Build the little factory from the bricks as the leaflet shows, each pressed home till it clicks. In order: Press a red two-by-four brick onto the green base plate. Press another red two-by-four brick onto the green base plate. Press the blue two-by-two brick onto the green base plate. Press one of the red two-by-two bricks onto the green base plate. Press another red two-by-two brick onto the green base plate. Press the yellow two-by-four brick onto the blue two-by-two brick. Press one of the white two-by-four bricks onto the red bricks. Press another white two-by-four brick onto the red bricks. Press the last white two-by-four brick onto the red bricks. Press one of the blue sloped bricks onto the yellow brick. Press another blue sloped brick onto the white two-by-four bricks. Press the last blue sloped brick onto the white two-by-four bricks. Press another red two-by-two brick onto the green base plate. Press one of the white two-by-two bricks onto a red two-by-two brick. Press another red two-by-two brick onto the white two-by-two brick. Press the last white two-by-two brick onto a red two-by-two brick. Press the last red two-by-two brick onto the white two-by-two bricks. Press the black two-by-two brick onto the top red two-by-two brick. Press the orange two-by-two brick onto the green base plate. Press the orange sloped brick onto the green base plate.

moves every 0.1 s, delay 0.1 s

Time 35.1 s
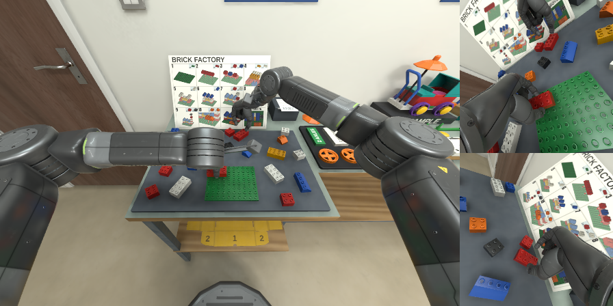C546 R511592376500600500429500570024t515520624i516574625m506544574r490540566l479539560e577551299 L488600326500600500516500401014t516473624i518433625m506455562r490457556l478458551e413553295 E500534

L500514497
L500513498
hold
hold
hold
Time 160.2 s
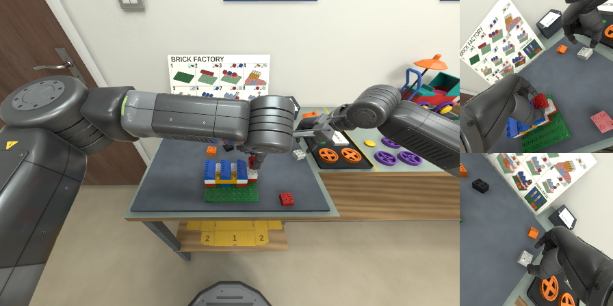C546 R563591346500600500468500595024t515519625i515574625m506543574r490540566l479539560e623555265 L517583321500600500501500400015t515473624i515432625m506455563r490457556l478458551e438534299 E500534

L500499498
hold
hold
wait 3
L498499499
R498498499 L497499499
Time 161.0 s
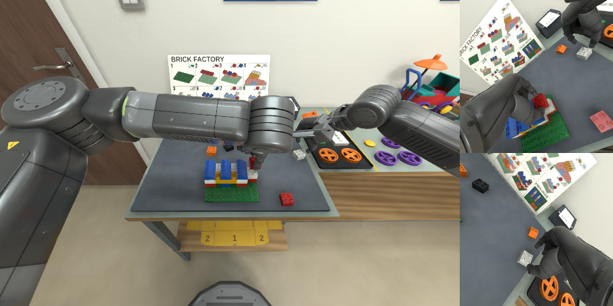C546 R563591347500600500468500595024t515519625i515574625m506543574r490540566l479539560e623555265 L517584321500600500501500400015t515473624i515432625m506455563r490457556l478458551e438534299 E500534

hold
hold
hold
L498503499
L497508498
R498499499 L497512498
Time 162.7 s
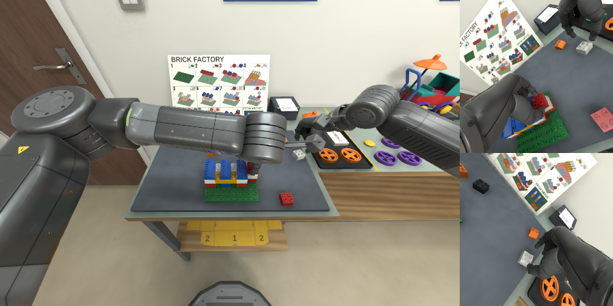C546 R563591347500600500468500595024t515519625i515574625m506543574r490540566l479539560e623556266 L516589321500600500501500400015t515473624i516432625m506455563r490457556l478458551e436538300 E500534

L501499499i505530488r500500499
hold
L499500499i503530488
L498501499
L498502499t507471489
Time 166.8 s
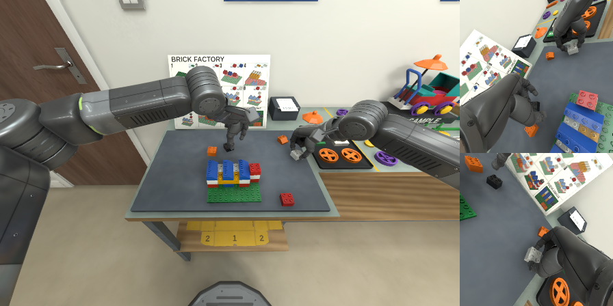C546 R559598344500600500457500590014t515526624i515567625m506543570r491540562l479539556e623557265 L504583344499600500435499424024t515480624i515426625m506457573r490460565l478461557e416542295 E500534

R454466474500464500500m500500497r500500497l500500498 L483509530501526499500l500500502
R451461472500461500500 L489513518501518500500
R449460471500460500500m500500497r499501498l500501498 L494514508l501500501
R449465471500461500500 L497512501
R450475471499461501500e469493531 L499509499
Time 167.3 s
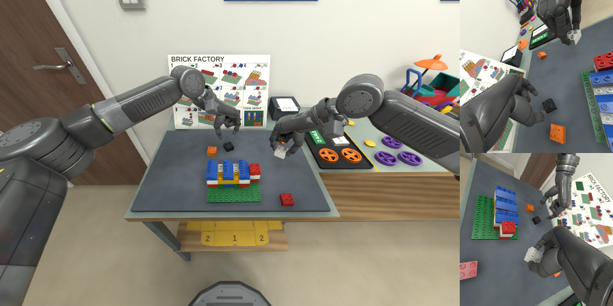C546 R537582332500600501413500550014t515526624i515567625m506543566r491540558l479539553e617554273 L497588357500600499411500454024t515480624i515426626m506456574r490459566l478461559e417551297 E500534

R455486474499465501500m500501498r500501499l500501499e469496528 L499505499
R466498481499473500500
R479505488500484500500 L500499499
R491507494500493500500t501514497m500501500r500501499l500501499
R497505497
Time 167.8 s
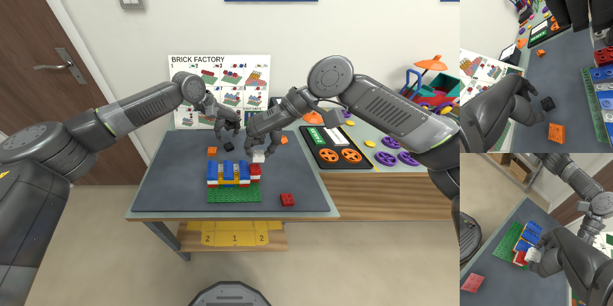C546 R519577321500600500400500501015t515526624i515567625m506544563r490541557l479541552e605553285 L497591357500600500411500454024t515480624i515426625m506456574r490459566l479461559e418552297 E500534

hold
hold
R500499499500500500500
hold
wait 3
R501504499
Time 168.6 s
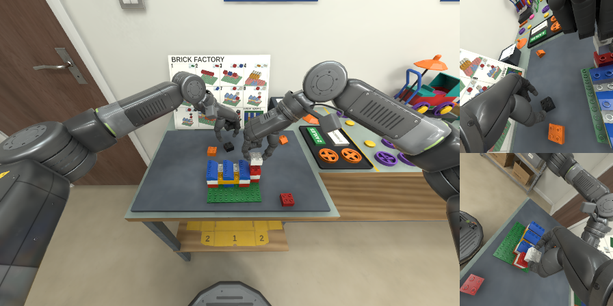C546 R518579321500600500400500499015t515526624i515567625m506545563r490542556l478542551e604554285 L497591357500600500411500454024t515480624i515426625m506456574r490459566l479461559e417552297 E500534

R501508498500499500500
R501512498
R500513499
R500511499
R500508499
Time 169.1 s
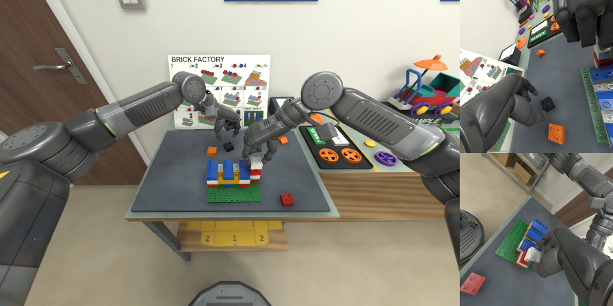C546 R518584320500600500400500498015t515526624i515567625m506545563r490542556l478542551e605556285 L497591357500600500411500454024t515480624i515426625m506456574r490459566l479461559e417552297 E500534

hold
R499501499
hold
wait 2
R499503499t503523493i503478492r499501500
R499506499t504530489i505471488
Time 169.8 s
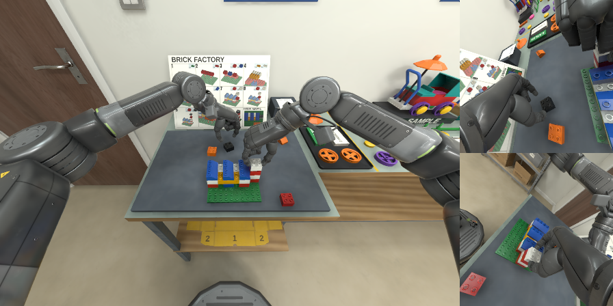C546 R518585321500600500400500499015t514526624i515567625m506545563r490542556l478542551e605557284 L497591357500600500411500454024t515480624i515426625m506456574r490459566l479461559e417552297 E500534

R500508498t504531488i505470488
R500509498i505471489
R500508499
Ri503470488
hold
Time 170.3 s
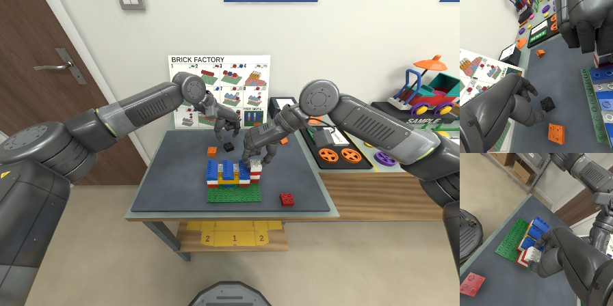C546 R518586321499600500400499499014t516527624i519567625m506545563r490543556l478542551e606558284 L497591357500600500411500454024t515480624i515426625m506456574r490459566l479461559e418552297 E500534

hold
hold
R500503499
R500500499t504523493i504478492
R500499499t501508498i501492498
R499499499t500499500i500501500
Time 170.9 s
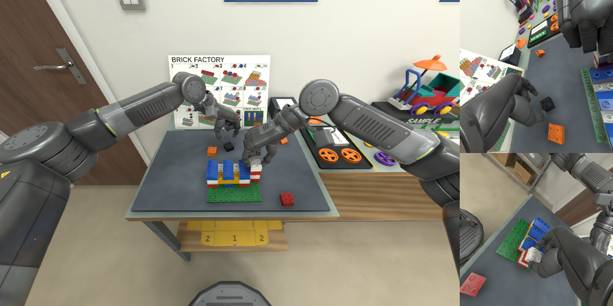C546 R518586321500600500400500499014t514526624i515567625m506545563r490543556l478542551e606558285 L497591358500600500411500454024t515480624i515426625m506456574r490459566l479461559e418552297 E500534

R499498499t500499500i500501500
R499496499t500498500i500501500
R500492499t500498500i500502500
R501487498t500495500i500504500m500499502r500499501l500499501
R506484493t501496500i500505500m500499505r500498504e505491497
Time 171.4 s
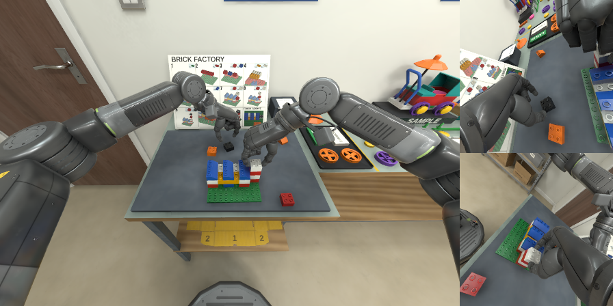C546 R518585320500600500400500499019t514523624i515569625m506545563r490543556l478542551e605557284 L497591357500600500411500454024t515480624i515426625m506456574r490459566l479461559e417552297 E500534

R513484487i500503500m500498507r500499503l501498505e511491491
R525489478500499500500m500499507r500499507l501499504e522495481
R535495470500498500500m500500506
R541505465500498500500m500500502r500499505l501498503
R540511465500498500500m500500502r500500502l501499503
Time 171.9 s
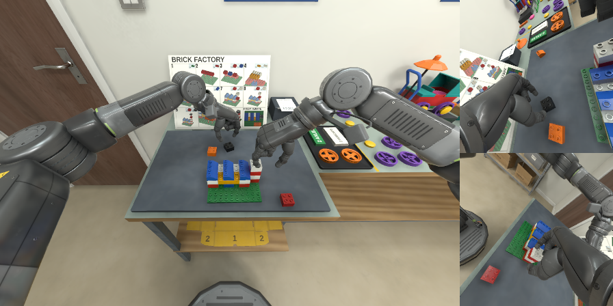C546 R527580313500600500400500497024t515520624i515574625m506543572r490541563l479540555e613555277 L498591357500600500411500454024t515480624i515426625m506456574r490459566l479461559e417552297 E500534

R531518473m500500502r500500502
R520522481
R508520491l500500501
R502516496l500500501
R499510499
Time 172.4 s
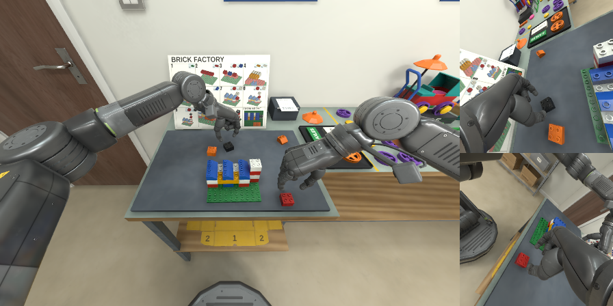C546 R540588302500600500400500496024t515519624i515574625m506543574r490540566l479539559e625559262 L497591357500600500411500454024t515480624i515426625m506456574r490459566l479461559e417552297 E500534

R500506499
R500502500
hold
hold
hold
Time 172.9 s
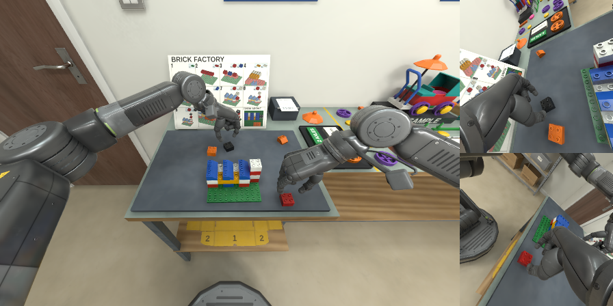C546 R541591302500600500400500496024t515519624i515574625m506543574r490540566l479539559e625560262 L497591357500600500411500454024t515480624i515426625m506456574r490459566l479461559e417552297 E500534

hold
R499508498
R499518498
R500523498
R500520499e501504497
R499514499
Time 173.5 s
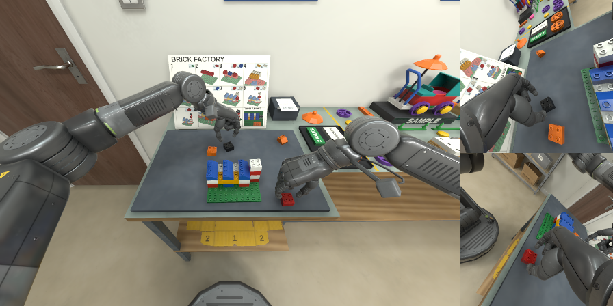C546 R541598302500600500400500496024t515519624i515574625m506543574r490540566l479539559e626562261 L497591357500600500411500454024t515480624i515426625m506456574r490459566l479461559e417552297 E500534

R499508499t500502500i500498500
R499504499t500508500i500492500
R499502499t500501500i500499500
Rt501505499i501494499m500501499r500500499l500501499
Rt500502500i500497500m500501500l500500501
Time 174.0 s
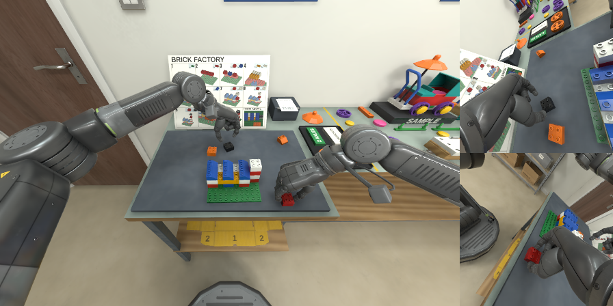C546 R541602302500600500400500496018t515523624i515570625m506543574r490540566l479539559e626563260 L497591357500600500411500454024t515480624i515426625m506456574r490459566l479461559e417552297 E500534

R499498499r501500500l500500501
R499496499t500501500i500499500
R499492499t501506499i501494498m500500498r500500498l501501498 L499499499
R499487499t501511498i502489497m500500497r500500497
R499479499t501512497i501488497m500500497l501500497
R498472500t501513497i501488497m500500497r500500497l500500497
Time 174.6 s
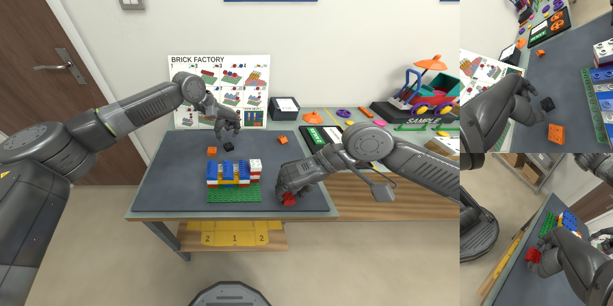C546 R541600302500600500400500496016t515525624i516567625m506544572r490540564l479540558e626562260 L497591357500600500411500454024t515480624i515426625m506456574r490459566l479461559e417552297 E500534

R493465505t501513497m500500497r500500497
R485461511i502487497m500500497l500500498
R473458521500501500500m500500497r500500497l501501498e476484536
R463459529
R457464534m500500497r499500497l500501498
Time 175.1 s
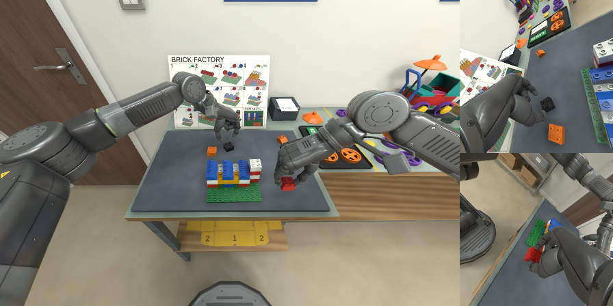C546 R536583306500600500400500496015t515526624i516567625m506544568r491540560l479540555e621557269 L497591357500600500411500454024t515480624i515426625m506456574r490459566l479461559e417552297 E500534

R458473533500501500500
R468485525m500500497r500501498l500500498
R479496517
R490502508t501513497m500501498l500501499
R496504502r499501499
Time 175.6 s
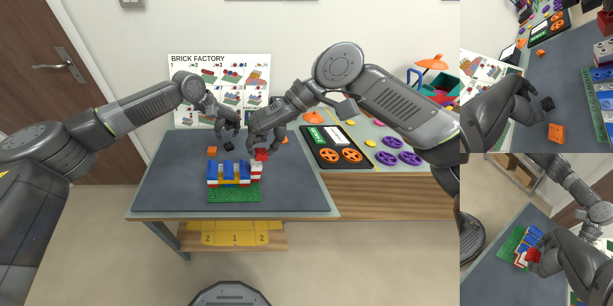C546 R519572319500600499400500497015t515526624i516567625m506544564r490541557l479541552e604551285 L498591357500600500411500454024t515480624i515426625m506456574r490459566l479461559e418552297 E500534

hold
hold
Rr500502499
hold
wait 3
R500504499500501500500
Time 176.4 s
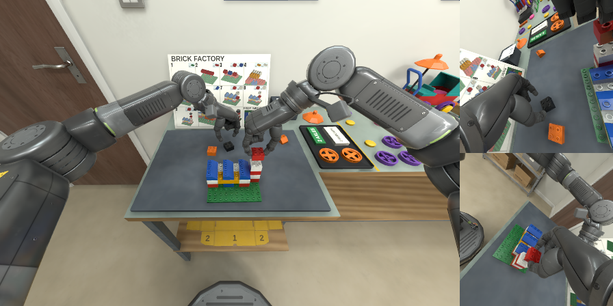C546 R518574320500600500400500497016t515526624i516567625m506545563r490543556l478542551e604552286 L497591357500600500411500454024t515480624i515426626m506456574r490459566l479461559e417552297 E500534

R500509500
R500513500
R500513499
R500511499e502503498
R500508499
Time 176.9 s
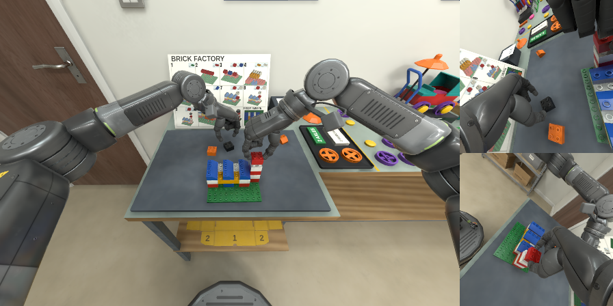C546 R518579320500600500400500498016t515526624i516567625m506545563r490543556l478542551e604554285 L497591357500600500411500454024t515480624i515426625m506456574r490459566l479461559e417552297 E500534

hold
hold
hold
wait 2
R499503499t502521494i502480494m500500501r500500501
R499506499t503529490i504473490
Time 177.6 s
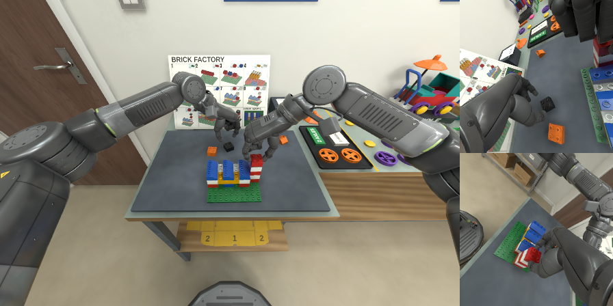C546 R518580321499600500400499498015t515526624i516567625m506545563r490543556l478542551e605555285 L497591357500600500411500454024t515480624i515426625m506456574r490459566l479461559e417552297 E500534

R500508498t503530489i504473489
R500510498t504531489i505472489r500500499
Rm500500499
hold
hold
R500504499 L500509499500501500500
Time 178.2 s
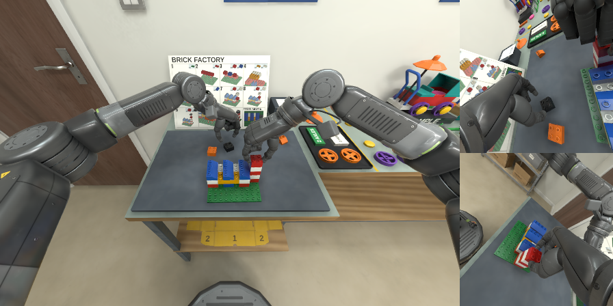C546 R518582321499600500400499498014t514526624i515566625m506545563r490543556l478542551e605556285 L497591358500600500411500454024t515480624i515426625m506456574r490459566l479461559e418552297 E500534

R500501499t503523493i504478493 L501518499
R499500499t501508498i501492498 L501523499
R499499499t500499500i499500500 L500519499
R500498498t499499500i499501500 L500513499
R500496499t500499500i500502500 L499508499t500497500i501504500
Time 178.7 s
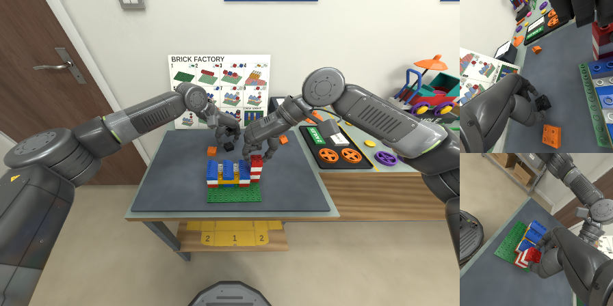C546 R518581321499600500400499498016t515525624i515567625m506545563r490543556l478542551e605555285 L498599357500600500411500454024t515480624i515426625m506456574r490459566l479461559e418556297 E500534

R500492499t500498500i500502500 L499504499t500492500i501506500
R500487500t500496500i500504500m500500502r500499501l500499501 L499502499t500490500i500506500e500498500
R505484505503498500500i500504500m500499506r500499502l500498504 Lt500496500i500505500
R511484514506495500500m500498507r500498506l500499503 Lt500501500i500502500
R523487528510491499500t501499500m500499507r500499504l501499505 L500498499t500495498i501507498m500500499r500500499l500500499
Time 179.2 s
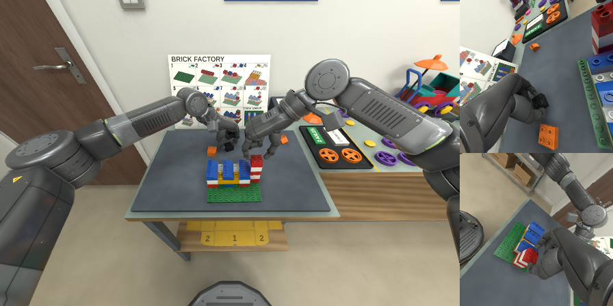C546 R519577321500600501400500497023t514521624i515572625m506545565r490542557l478541552e605554285 L498602357500600500411500454016t515474625i515430626m506456574r490459566l479461559e417557297 E500534

R532491540514487499500m500500506r500499506l501499504 L500497499t501489497i502512497m500500497r500500497l500500497
R538496547516485499500r500499505l501499504e500499500 L500492499t501485496i502514496
R539501548517485500500r500499503l500500502e500501500 L501487498m500500497r500500497
R539506548518485500500r500500502l500500502e499504501 L504479492500502500500m500500497r500500497l501499498
R539512548518485501500m500500501e497509502 L508473483500506500500m500500497l501499498
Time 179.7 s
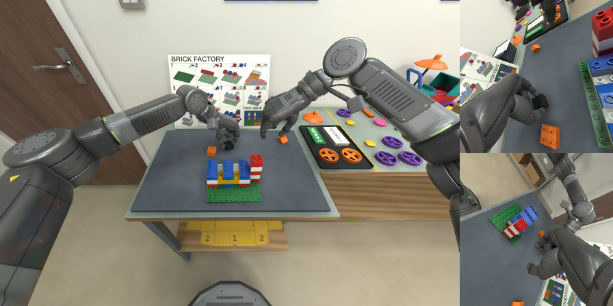C546 R534574341498597522403503477024t515520624i515574625m506544573r490540565l479539559e605553285 L498599357500600500411500454014t515474624i516432625m506456571r490460563l479460557e417555297 E500534

R539520547517485502500e494512504 L516465468500511500500m500500497r500500497l500499498
R538525545516485503500e492513505 L523460456500515500500
R529528535513488502500 L528456448500517500500m500500497r500500497l500500498
R519527524510492501500 L528455447500518500500
R508521511 L527457448499518500500m500500497r499499497l500499498
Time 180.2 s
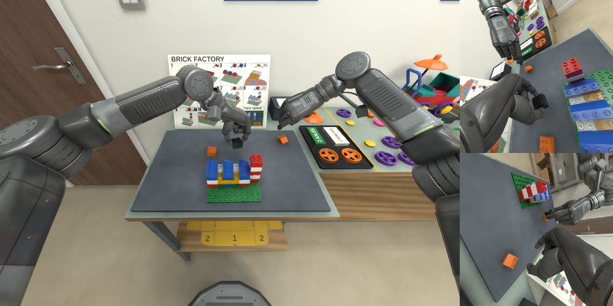C546 R551584364486588544410507456024t515520624i515574625m507543574r490541566l478539560e602558286 L506583342500600501404500471014t515474624i516432625m506456567r491460559l479459554e418548297 E500534

R502515503 L525463451499517500500e515482502
R499509499 L519476461499513500500
R499506499 L513487474500509500500t502486497m500499498r500499499l500500499
L506497487
L502502495
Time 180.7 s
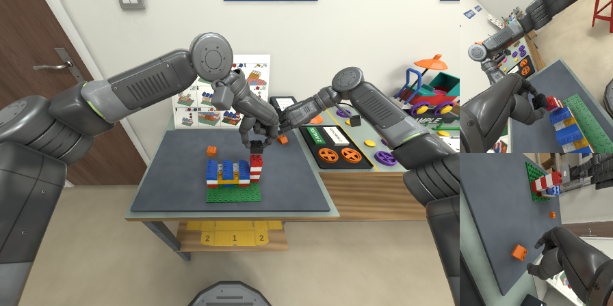C546 R554591367484586548412509454024t515520624i515574625m506543574r490541566l478539560e602562287 L517568322499600500400499496015t515474624i516432625m507456564r490459557l478458552e423541298 E500534

hold
hold
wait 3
R499499499
hold
hold
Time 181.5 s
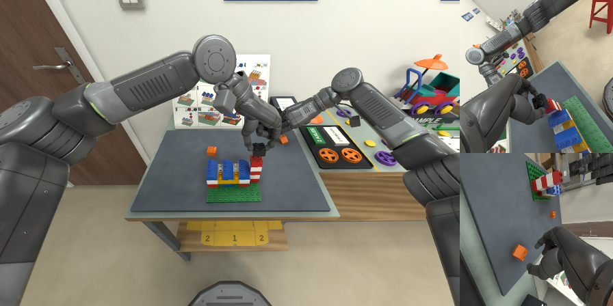C546 R554592367484586548412509454024t515520624i515574625m506543574r490541566l478539560e602562286 L518569320500600500400500497015t516474624i516432625m506455562r490458556l478459551e424541298 E500534

L499504500500501500500
L499509501
L499513501
L499513500
L498511499
L498507499
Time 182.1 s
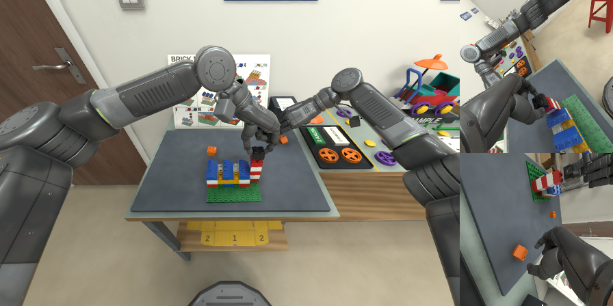C546 R554592367484586548412509454024t515520624i515574625m506543574r490541566l478539560e602562286 L518574321499600500400499498015t516474624i516432625m506455562r490458556l478459551e423544298 E500534

L499503499
hold
hold
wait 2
L499503499t501479493i502521493m500500501r500499500
L499506499t502471489i504528489
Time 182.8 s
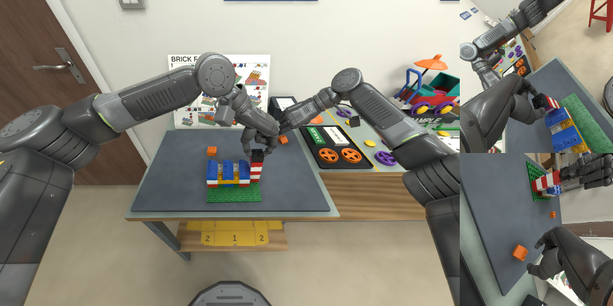C546 R554592367484586548412509454024t515520624i515574625m506543574r490541566l478539560e602562287 L518575321500600500400500498015t516474624i516432625m506455562r490458556l478459551e423545298 E500534

L498508499t502470489i504529489
L498510499
L499509498
Li505529489m500500499
hold
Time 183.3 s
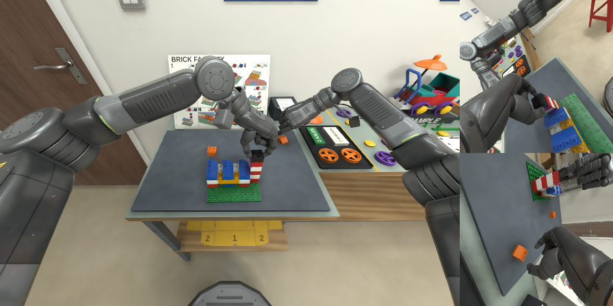C546 R554592367484586548412509454024t515520624i515574625m506543574r490541566l478539560e602562287 L518577321500600500400500498014t516473624i515433625m506455563r490457556l478459551e423546298 E500534

hold
L499504499
L499501499t502477493i504523493
L499500499t501492498i501508498
L499499499t500501500i499500500
L499498499t500501500i500499500
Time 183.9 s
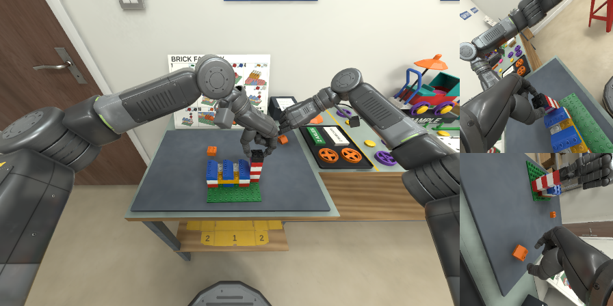C546 R554592367484586548412509454024t515520624i515574625m506543574r490541566l478539560e602562287 L518576321500600500400500498014t516473624i515432625m506455562r490457556l478459551e423546298 E500534

L499496499t500502500i500499500
L499492499t500502500i500498500
L498487500t500505500i500496500m500500502r500501501l500501501e500491499
L492484504502500500500i500496500m500501506r500502504l500501504
L483484511504501500500t499503500i500498500m500502507r500501504l500501503
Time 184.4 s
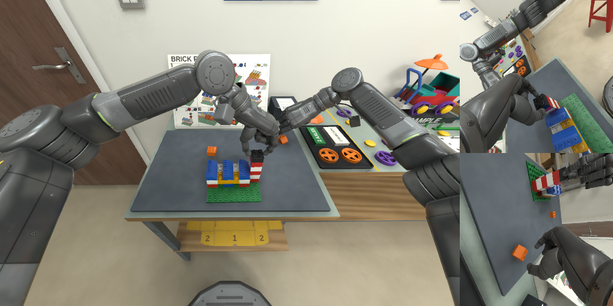C546 R554592367484586548412509454024t515520624i515574625m506543574r490541566l478539560e602562286 L518574321499600500400499498020t516477624i515429625m506455563r490458556l478459551e423544298 E500534

L469490523506503500500m500501507r500501507l501501506
L457498533508504500500m500500506l501501504
L450510538510504499500r500501505l501501504
L448520539511504499500r500500502e471517490
L449527538511504499500m500500501
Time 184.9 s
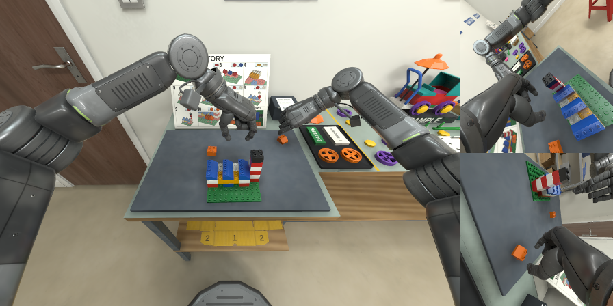C546 R554591367484586548412509454024t515520624i515574625m506543574r490541566l478539560e602562286 L503571333500599511400500502023t515480624i515426625m507457573r490460565l479461558e414545295 E500534

L452531536510504500500r500500501
L462532528508503500500m500500501
L475528519505502500500
L488522509503501500500
L496516502
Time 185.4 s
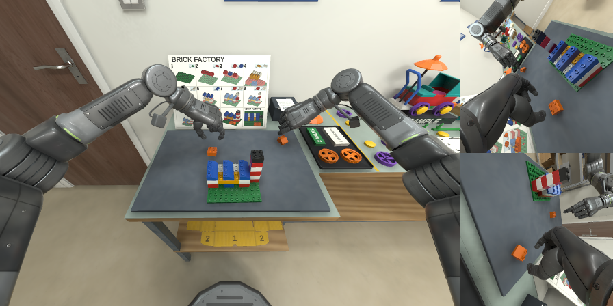C546 R554592367484586548412509454024t515520624i515574625m506543574r490541566l478539560e602562286 L483586350502597525400500508023t515480624i515426625m507457574r490460566l479461559e404556291 E500534

L499510499
L500506498
L500502499
hold
hold
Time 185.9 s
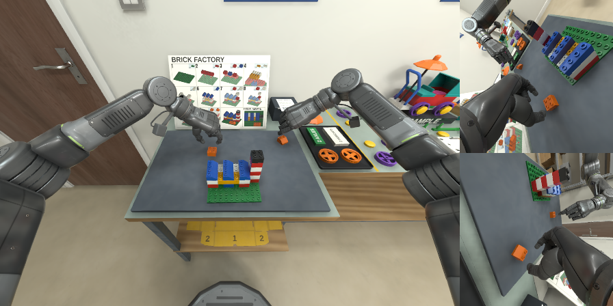C546 R554592367484586548412509454024t515520624i515574625m506543574r490541566l478539560e602562286 L482591351502597526400500508023t515480624i515426625m507457574r490460566l479461559e403559290 E500534

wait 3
L500509499
L500518499e500507500
L500524499500501500500e500509500
L499520500
L499514499
